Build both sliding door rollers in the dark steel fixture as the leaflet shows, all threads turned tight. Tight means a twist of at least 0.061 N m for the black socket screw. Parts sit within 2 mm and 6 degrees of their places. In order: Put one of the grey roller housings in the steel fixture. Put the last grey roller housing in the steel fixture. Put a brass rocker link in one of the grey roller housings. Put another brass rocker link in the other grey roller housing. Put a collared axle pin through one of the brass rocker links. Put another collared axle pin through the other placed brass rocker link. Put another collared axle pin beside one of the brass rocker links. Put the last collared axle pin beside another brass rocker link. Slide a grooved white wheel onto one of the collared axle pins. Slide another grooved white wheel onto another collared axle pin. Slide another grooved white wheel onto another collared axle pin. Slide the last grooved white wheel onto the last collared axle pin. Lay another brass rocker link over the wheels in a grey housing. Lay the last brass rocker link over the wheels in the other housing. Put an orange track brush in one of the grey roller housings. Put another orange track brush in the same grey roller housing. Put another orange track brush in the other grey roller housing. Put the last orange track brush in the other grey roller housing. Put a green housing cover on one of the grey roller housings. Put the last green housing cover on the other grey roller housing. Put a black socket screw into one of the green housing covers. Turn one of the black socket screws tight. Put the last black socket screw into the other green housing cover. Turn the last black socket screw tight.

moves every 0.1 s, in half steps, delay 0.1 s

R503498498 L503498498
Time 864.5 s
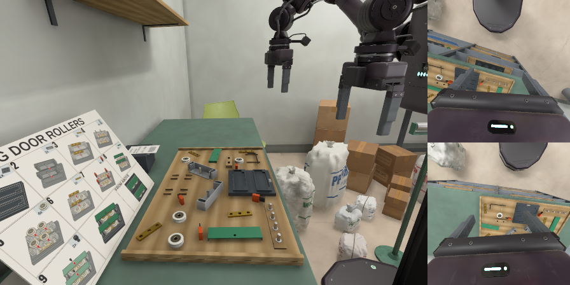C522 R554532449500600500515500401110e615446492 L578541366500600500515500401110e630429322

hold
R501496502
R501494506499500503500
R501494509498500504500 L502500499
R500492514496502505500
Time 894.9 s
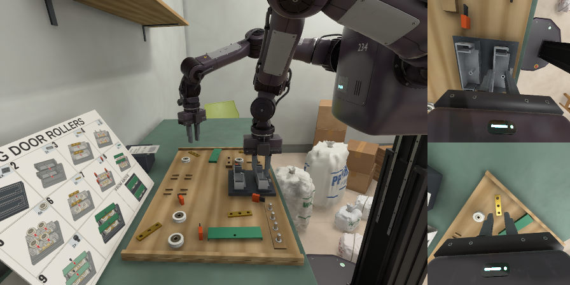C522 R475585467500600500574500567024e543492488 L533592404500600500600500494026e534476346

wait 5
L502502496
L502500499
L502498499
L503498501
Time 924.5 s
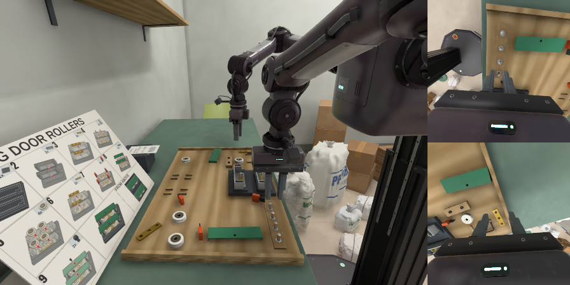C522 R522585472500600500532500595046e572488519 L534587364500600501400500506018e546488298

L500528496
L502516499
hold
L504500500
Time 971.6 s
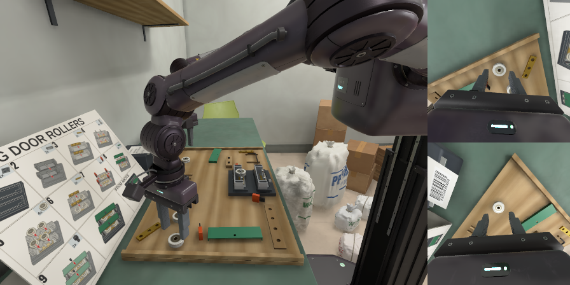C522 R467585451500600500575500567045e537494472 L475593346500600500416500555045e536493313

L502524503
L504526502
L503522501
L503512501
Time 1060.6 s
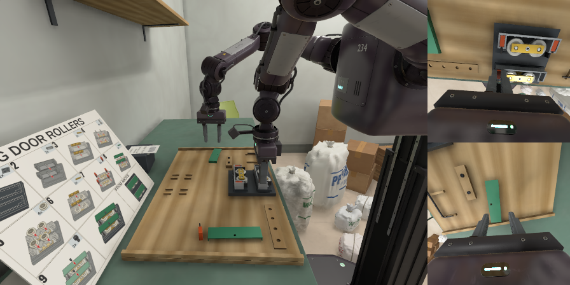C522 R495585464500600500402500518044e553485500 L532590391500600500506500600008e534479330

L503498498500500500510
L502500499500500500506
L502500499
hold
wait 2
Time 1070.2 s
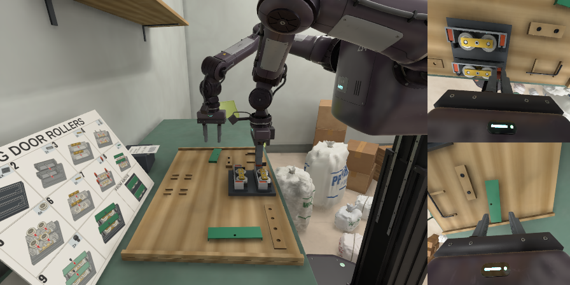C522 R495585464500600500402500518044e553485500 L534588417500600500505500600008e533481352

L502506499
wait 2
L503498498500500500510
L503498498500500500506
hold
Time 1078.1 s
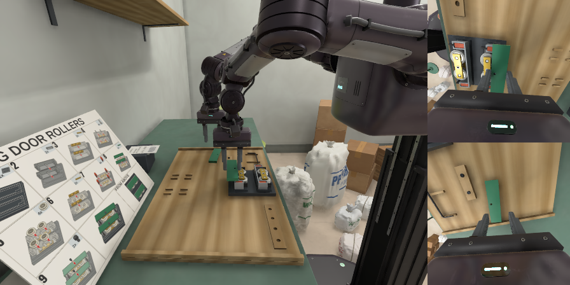C522 R495585464500600500402500518044e553485500 L511587406500600499400500506034e529491339

hold
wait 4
L511502498
L520504497
L523504500
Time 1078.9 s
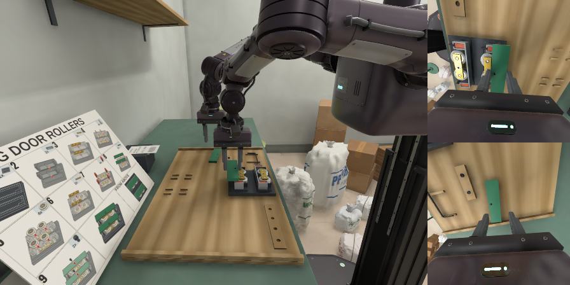C522 R495585464500600500402500518044e553485500 L512587406500600499400500506034e529491339

L522506498
L515508498
L506508499
L502508499
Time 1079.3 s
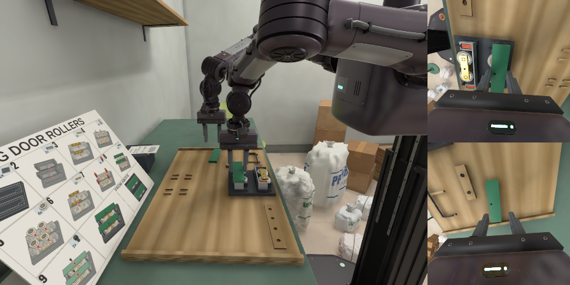C522 R495585464500600500402500518044e553485500 L516589406500600499400500506034e529492339

L501508497
hold
L503500498
hold
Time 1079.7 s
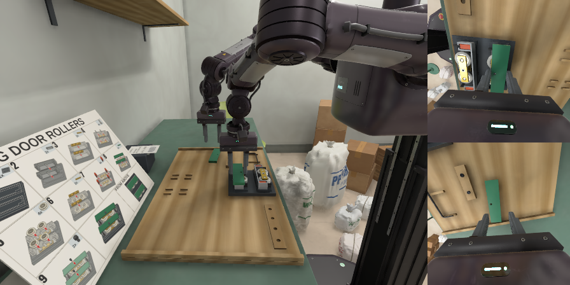C522 R495585464500600500402500518044e553485500 L516590406500600499400500506034e529493339

hold
L502500499500500500510
L502500499500500500506
hold
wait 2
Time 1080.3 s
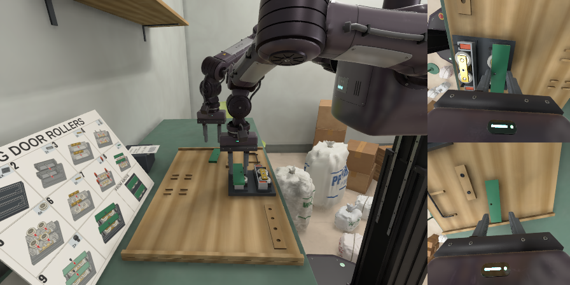C522 R495585464500600500402500518044e553485500 L516590406500600500400500506039e529493339

hold
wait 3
R510512486 L501480497
R516528476e489526497 L495466492e507466496
R514532477e488536500 L474472466e511458484
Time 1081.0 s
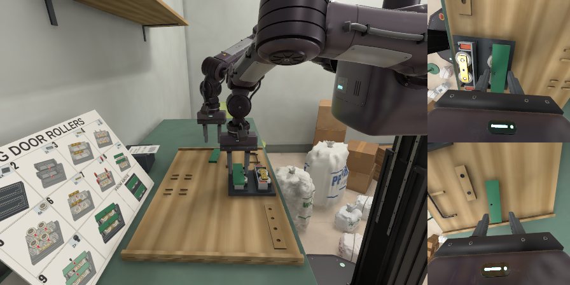C522 R495587463500600500402500518044e553485500 L516589406500600499400500506040e529492339

R509528485 L450486442e509476466
R505516492 L436494427e508492455
L434498423e507498458
R503498498 L434498423e507500465
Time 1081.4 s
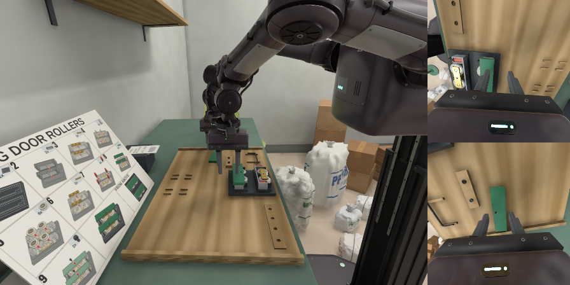C522 R497593460500600500402500518044e551491500 L506585395500600500400500506040e531486332

L436498427e505504474
L434498428e505502481
L434500428e503502486
L436500427e500506493
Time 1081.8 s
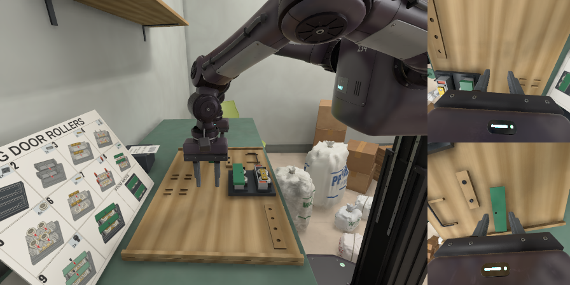C522 R497593460500600500402500518044e551491500 L490585378500600500400500506040e533486325

L441500431e499506498
L453498447
L469498465
L487498482
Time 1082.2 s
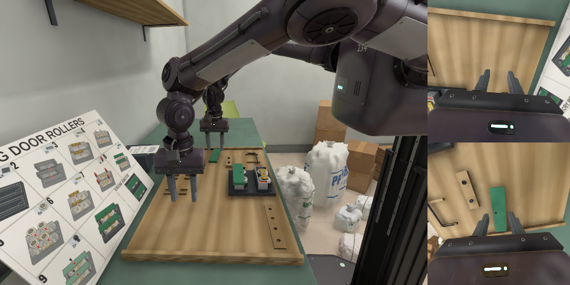C522 R497593460500600500402500518044e551490500 L477585364501600500400501506040e533487323

hold
hold
hold
hold
hold
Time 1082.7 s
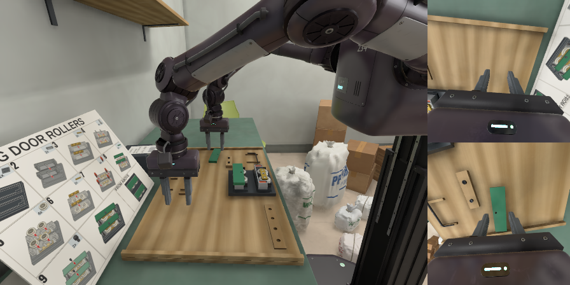C522 R497593460500600500402500518044e551490500 L475585362500600500400500506040e533487323

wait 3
R502512499
R501526502
R501530502
R501522502
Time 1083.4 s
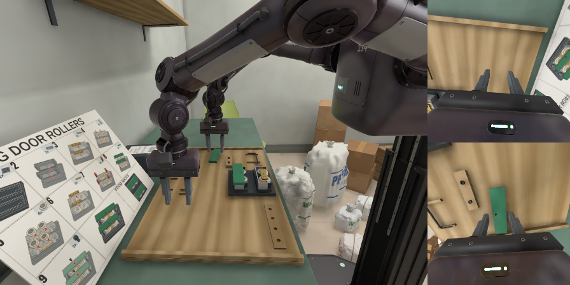C522 R497596460500600500402500518044e550492500 L475585362500600499400500506040e533487323

R503512501
R502502499 L503498498
hold
R502498499498500501460
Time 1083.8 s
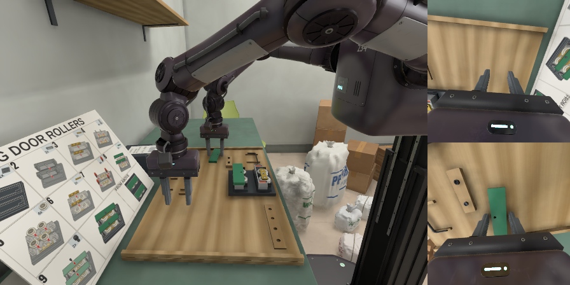C522 R497599461500600500402500518044e550494500 L475585362500600499400500506040e533487323

R502498499498500501460
R503498501500500500460
hold
R502498499500500500466
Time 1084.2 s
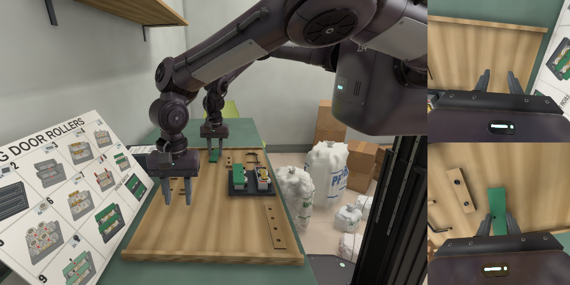C522 R497599461500600500402500518034e550494500 L475585362500600499400500506040e533487323

hold
hold
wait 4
R502478499
R505456497
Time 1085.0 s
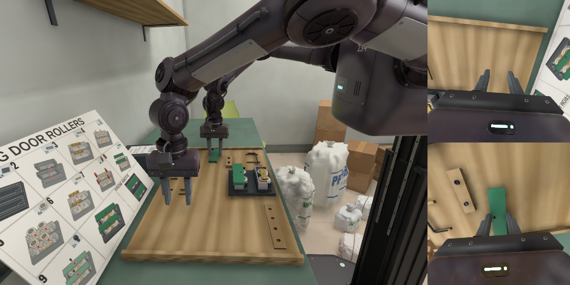C522 R497599461500600500402500518034e550494500 L475585362500600499400500506040e533487323

R511436484
R521430466
R536454440502496499500
R548484418502494499500
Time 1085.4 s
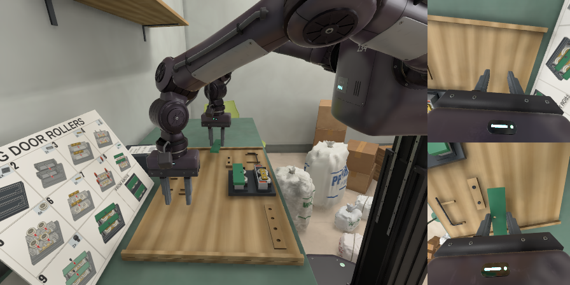C522 R500585455500600500402500518034e552488501 L475585362500600499400500506040e533487323

R551498407500494500500
R552500406500494500500
R553498408500494500500
R553498408499494498500e471496445
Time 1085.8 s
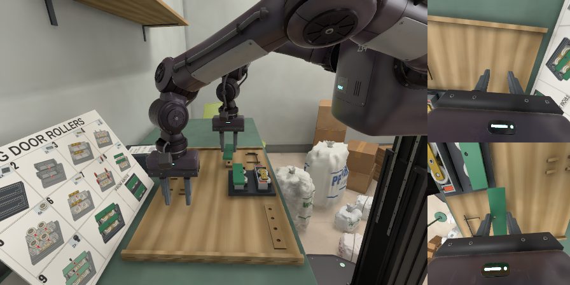C522 R511585435500600501401500513034e548487494 L475585362500600500400500506040e533487323

R552500406497494499500e471500442
R552498409498494501500
R550498414500494500500
R544500423500494500500
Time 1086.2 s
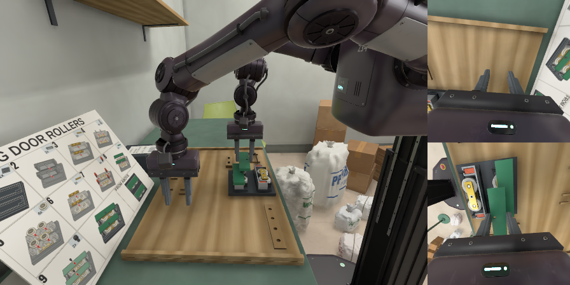C522 R523585414500600500400500508034e542487482 L475585362500600500400500506040e533487323

R533506447
R518512472
R508508490
hold
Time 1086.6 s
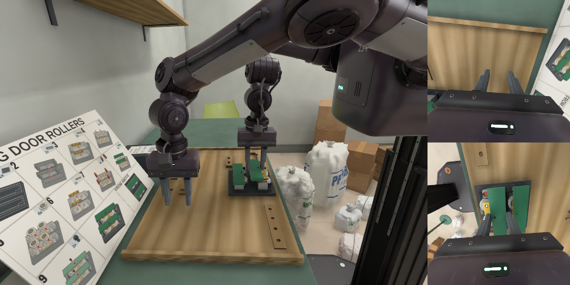C522 R529587404500600500400500506034e538489472 L475585361500600500400500506040e533487323

hold
hold
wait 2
R499500503
hold
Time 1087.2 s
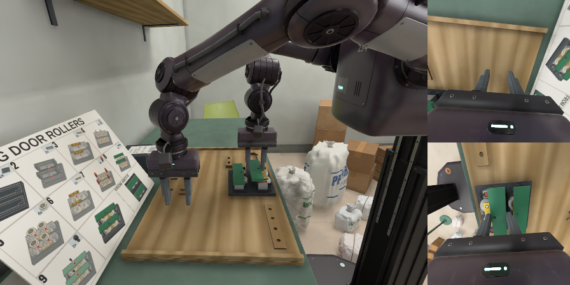C522 R529587404500600500400500506034e538489471 L475585361500600500400500506040e533487323

R502498503
hold
hold
hold
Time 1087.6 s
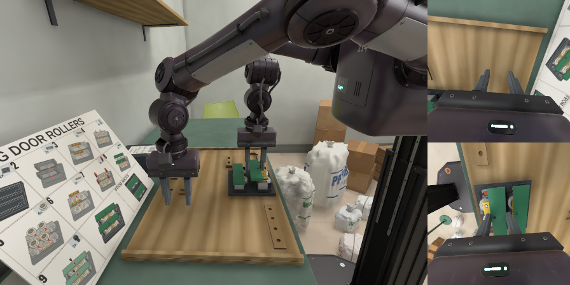C522 R528587404500600500400500506034e538489472 L475585361500600500400500506040e533487323

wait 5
R510502501500498500500
R519506500
R523506502
R523506502
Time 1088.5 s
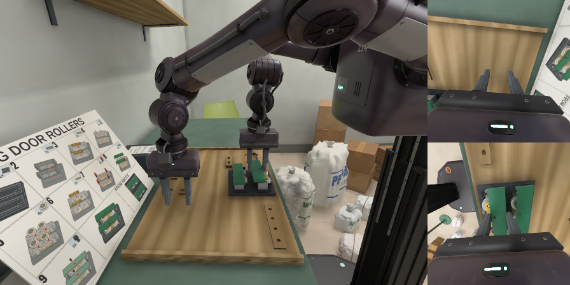C522 R531588404500600500400500505034e538490472 L475585361500600500400500506040e533487323

R514508500
R506510501
R501510502
R501508502
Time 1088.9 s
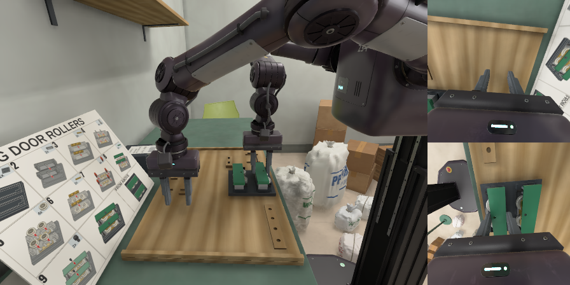C522 R533590404500600500400500505034e538491472 L475585361500600500400500506040e533487323

R503504501
hold
hold
R503500501500500500510
R503500501500500500506
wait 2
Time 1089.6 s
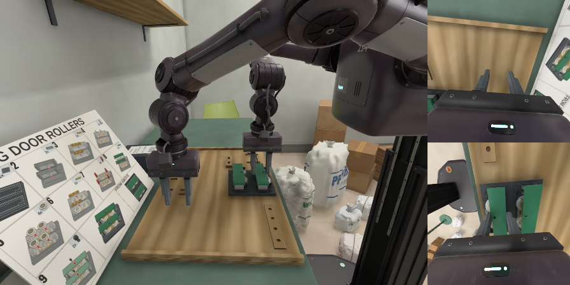C522 R533590404500600500400500505034e538491471 L475585362500600500400500506040e533487323

hold
hold
hold
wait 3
R500480504
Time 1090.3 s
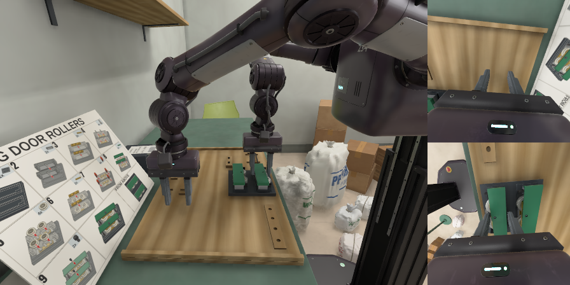C522 R533591404500600500400500505040e538492471 L475585361500600500400500506040e533487323

R496464512500498500479
R481472545500492500500
R464488579500488500500
R455496594500486500500
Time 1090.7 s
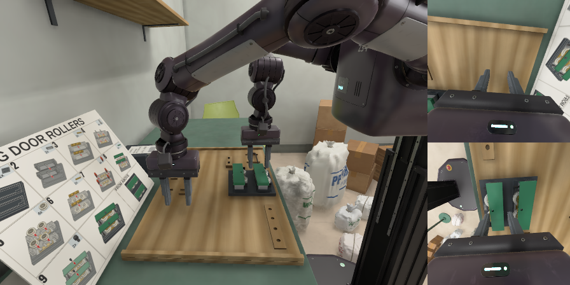C522 R531586409500600500400500502040e540488476 L475585361500600500400500506040e533487323

R454498597500484500500e532488567
R454500597500484500500e535488563
R455500594500484500500
R459502589501486502500
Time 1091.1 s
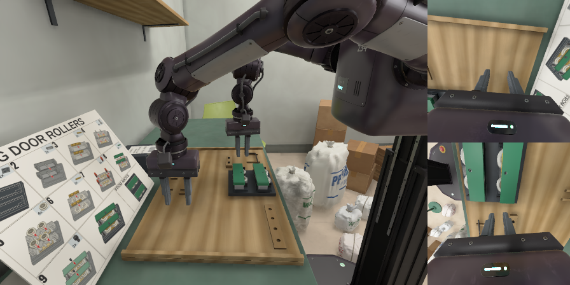C522 R520585430500600500400500490019e547486492 L475585362500600500400500506040e533487323

R462506580501486502500
R475514555500490500500
R487524529
R496528512501498502500
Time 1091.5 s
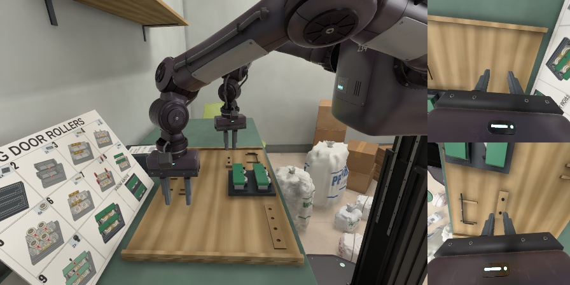C522 R512587447500600499402500481019e552487501 L475585362500600499400500506040e533487323

R499526503
R502516499
hold
hold
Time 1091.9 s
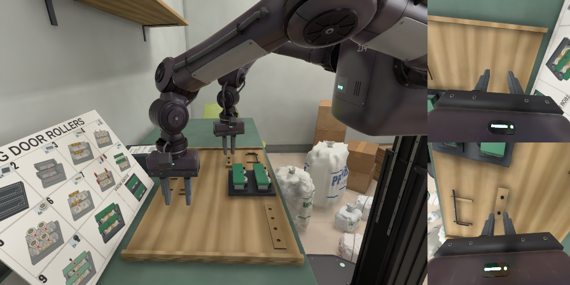C522 R511593448500600500402500480019e552489501 L475585362500600500400500506040e533487323

hold
hold
hold
R502498499
hold
hold
R502498499
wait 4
R503508501
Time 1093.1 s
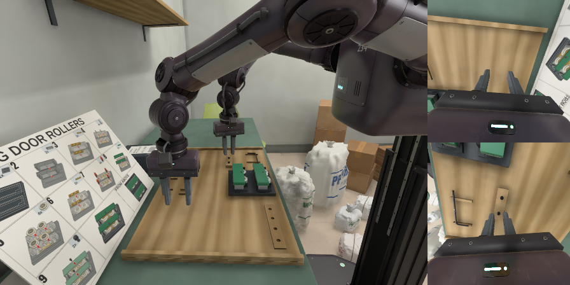C522 R511593448500600500402500480019e552489501 L475585362500600499400500506040e533487323

R501518502
R501522502
R502518499
R502510499
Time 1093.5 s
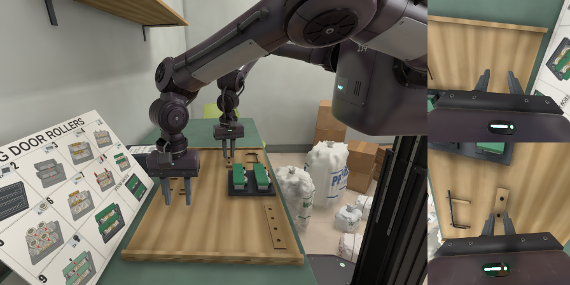C522 R510597449500600500402500480019e551491500 L475585362500600499400500506040e533487323

R502502499500500500500
R503498501500500500481
hold
hold
hold
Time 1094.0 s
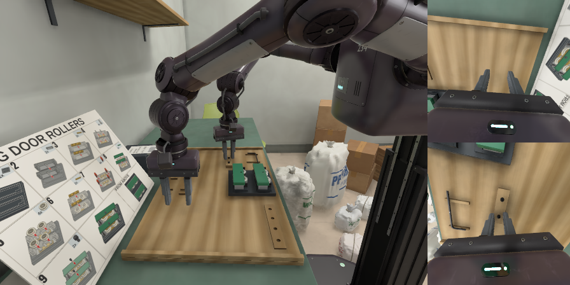C522 R510597449500600500402500480019e550492500 L475585362500600499400500506040e533487323

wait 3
R502500499
hold
hold
R502484499
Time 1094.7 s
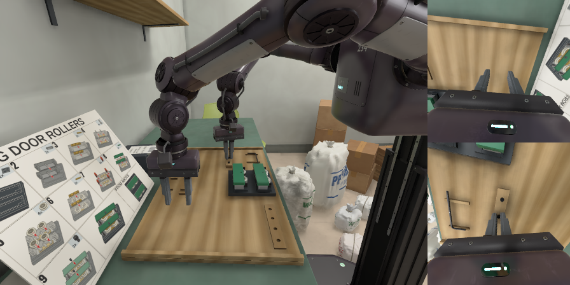C522 R510597448500600500402500480007e550492500 L475585362500600499400500506040e533487323

R502466499
R505444492500496500500
R507432481502486499500e503464489
R512452450502466499500e485466465
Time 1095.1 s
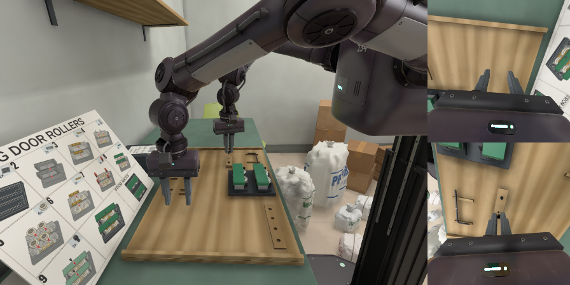C522 R511588447500600500403500477007e552488501 L475585362500600499400500506040e533487323

R516480419500448500500e470478444
R516494408500440500500
R516498405500438500500
R519498406500438500500
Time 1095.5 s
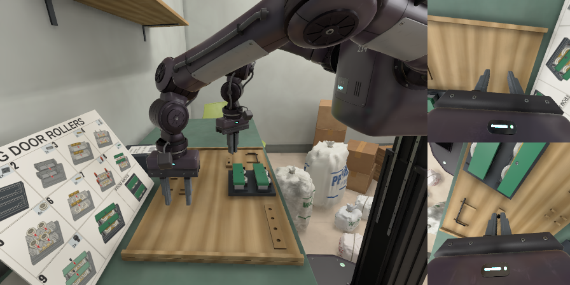C522 R514584430500600500419500441007e547482490 L475585362500600500400500506040e533487323

R518498408498440501500
R518500416497444499500
R516500427499450498500
R512506450500468500500
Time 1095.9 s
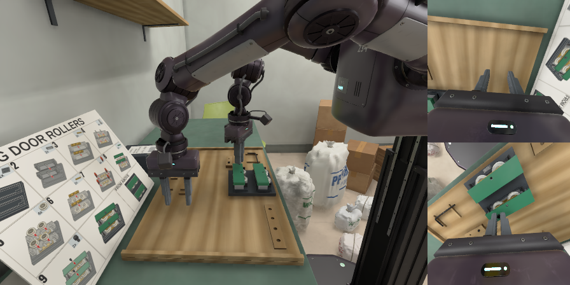C522 R517584410500600500454500411007e541481474 L475585361500600500400500506040e533487323

R506512475498484501500
R503508493498494501500
hold
hold
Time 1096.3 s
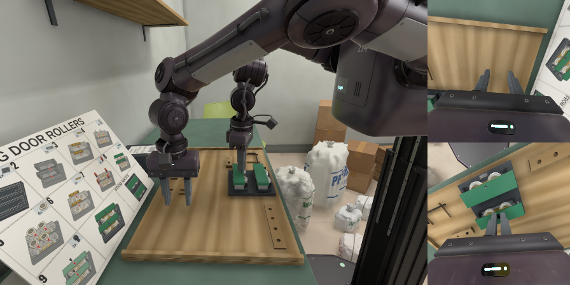C522 R518586405500600500464500407007e540481468 L475585361500600500400500506040e533487323

hold
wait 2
R502500503
hold
hold
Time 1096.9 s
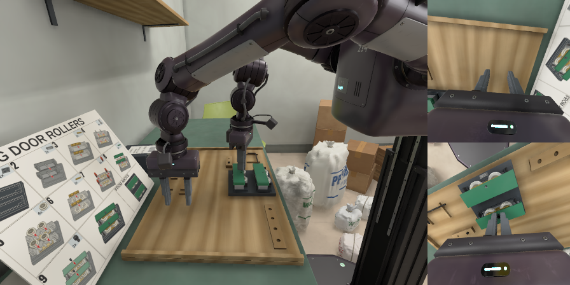C522 R518586405500600500464500407007e540481468 L475585361500600500400500506040e533487323

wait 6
R499502503
R499506503
R499506503
R501504502
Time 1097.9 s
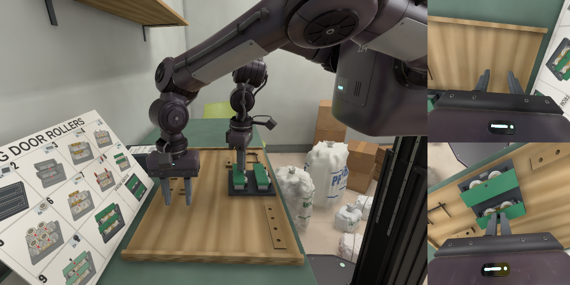C522 R518587405500600500464500407007e540482468 L475585361500600500400500506040e533487323

hold
R503500501
R503502501
hold
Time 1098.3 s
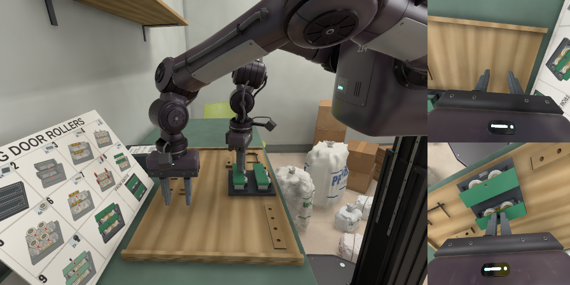C522 R518587406500600500464500407007e539482468 L475585361500600500400500506040e533487323

hold
hold
R503502501
R503504501
hold
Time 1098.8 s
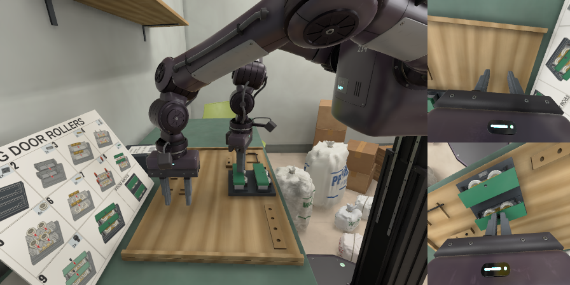C522 R518588405500600500464500407007e539483468 L475585361500600500400500506040e533487323

hold
R503502501500548500500
R503502501500596500500
R503500501500612500500
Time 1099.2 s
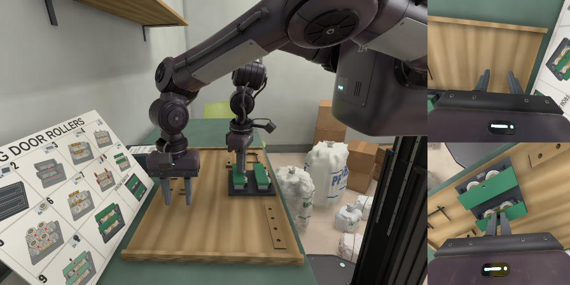C522 R518588405500600500450500413007e539484468 L475585361500600500400500506040e533487323

R501500502500614500500
R501500502500614500500
R503500501500614500500e498512504
R501500502500614500500e499502498
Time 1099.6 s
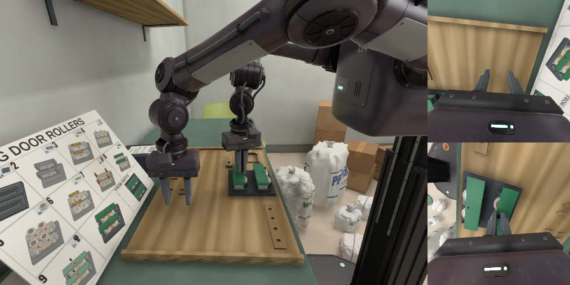C522 R518588406500600500402500482007e538491471 L475585362500600500400500506040e533487323

R500500500500614500500e499502498
R500500500501612502500e499504498
R500500500501612502500e499502494
R500502500500614500500e499502498
